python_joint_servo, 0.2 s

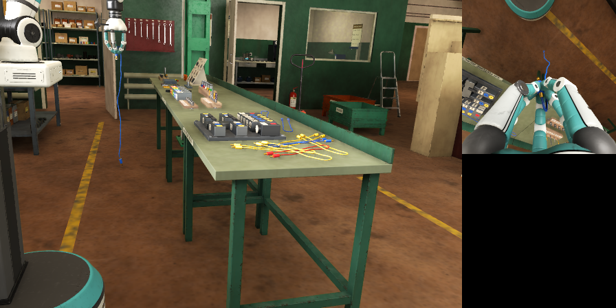R joints -52 17 97 0 65 -21, 387 414 1213, 0 0 -100, 30 95 0, 10, tips 0 -7 147, 11 -1 145, 6 15 150, -7 15 150, -11 -2 147. Torso joints 806. Base. Camera 419 -1627 1259, 26 93 -26, 97 -26 4
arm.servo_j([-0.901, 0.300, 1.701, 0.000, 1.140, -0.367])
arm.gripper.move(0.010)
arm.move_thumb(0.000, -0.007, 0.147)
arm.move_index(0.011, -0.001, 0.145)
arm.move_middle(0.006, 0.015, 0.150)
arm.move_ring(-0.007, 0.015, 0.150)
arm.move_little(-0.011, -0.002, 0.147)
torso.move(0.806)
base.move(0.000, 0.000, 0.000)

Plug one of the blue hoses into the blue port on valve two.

arm.servo_j([-0.901, 0.305, 1.708, 0.000, 1.129, -0.366])
arm.gripper.move(0.000)
arm.move_thumb(0.000, 0.012, 0.134)
arm.move_index(0.007, -0.003, 0.144)
arm.move_middle(-0.003, 0.001, 0.142)
arm.move_ring(0.003, 0.001, 0.142)
arm.move_little(-0.007, -0.003, 0.145)
torso.move(0.831)
